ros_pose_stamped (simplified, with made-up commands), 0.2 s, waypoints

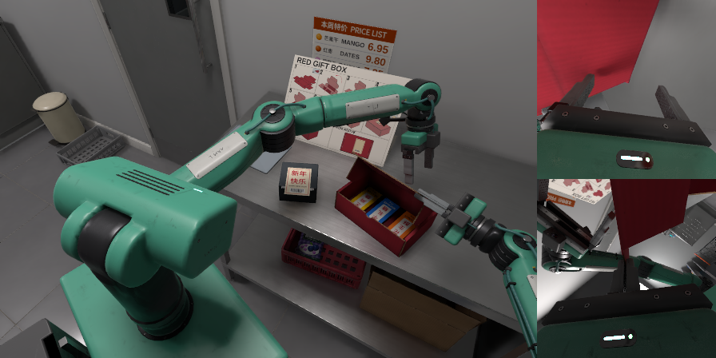R 650 -84 218, -2 100 1, -73 -1 -68, 2. L 762 -20 175, -15 -36 -92, 98 5 -17, 101. Base. Camera 69 -255 828, 41 55 -73, 76 -64 -5
right_pose: {position: {x: 0.6496, y: -0.0836, z: 0.2178}, orientation: {x: -0.648, y: 0.277, z: 0.289, w: 0.648}}
right_gripper: {position: 0.0015}
left_pose: {position: {x: 0.7618, y: -0.0202, z: 0.1746}, orientation: {x: 0.665, y: 0.720, z: -0.187, w: 0.071}}
left_gripper: {position: 0.1009}
base: {forward: 0.0000, left: 0.0000, turn_left: 0.000}

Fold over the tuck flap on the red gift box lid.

right_pose: {position: {x: 0.6458, y: -0.0822, z: 0.2147}, orientation: {x: -0.672, y: 0.225, z: 0.244, w: 0.663}}
right_gripper: {position: 0.0000}
left_pose: {position: {x: 0.7538, y: -0.0170, z: 0.1680}, orientation: {x: 0.663, y: 0.722, z: -0.186, w: 0.074}}
base: {forward: 0.0000, left: -0.0001, turn_left: -0.001}
